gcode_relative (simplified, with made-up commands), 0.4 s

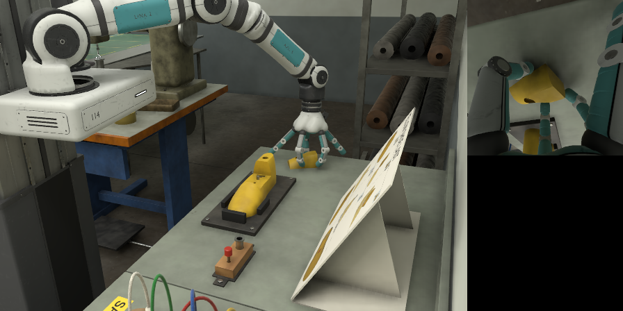R 510 492 20, 0 -13 -99, 33 -94 12, 66, tips 0 -41 147, 112 -36 130, 24 33 147, -24 33 147, -111 -36 131. Camera 729 -790 568, -31 87 -38, 94 33 -4

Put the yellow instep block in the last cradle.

G91 G1 X0.1 Y0.0 Z0.0 A0.0 B0.0 C0.0 S50.7
M100 (thumb) 0.0 5.0 -0.3
M100 (middle) -3.1 -4.1 0.0
M100 (ring) 3.1 -4.1 0.0
